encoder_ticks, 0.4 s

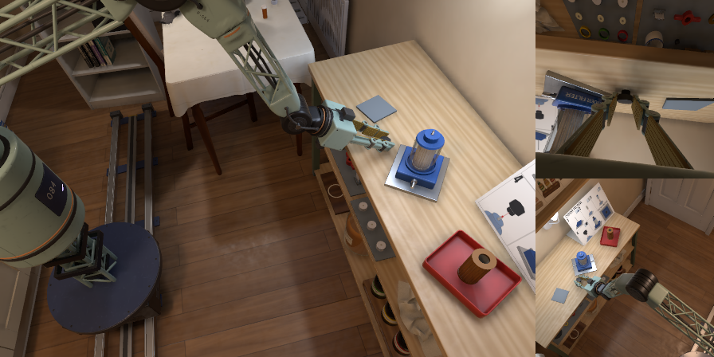R joints 3 70 88 0 -33 0, 1156 -51 32, 83 -4 -56, 5 100 0, 37. Torso joints 166. Camera 728 -718 887, 4 59 -81, 97 -21 -11
2078,2840,3047,2045,1667,2053,37,166

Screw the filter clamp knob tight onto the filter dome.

2078,2834,3051,2045,1669,2053,0,166
